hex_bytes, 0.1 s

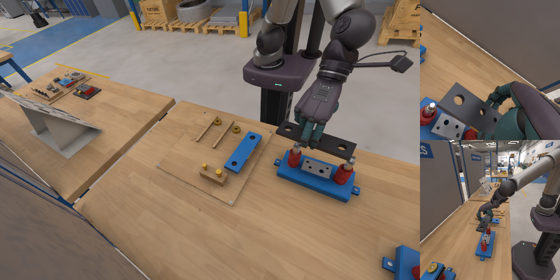R 200 403 338, -1 100 -1, -64 -1 -77, 44, tips 14 18 124, 24 77 125, 6 77 125, -10 43 56, -22 42 51. Base. Camera 575, -13 73 67, 99 17 0

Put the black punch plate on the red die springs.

8607ED8538178117B3B2E800800800800800800800800800800800800800800800800800800
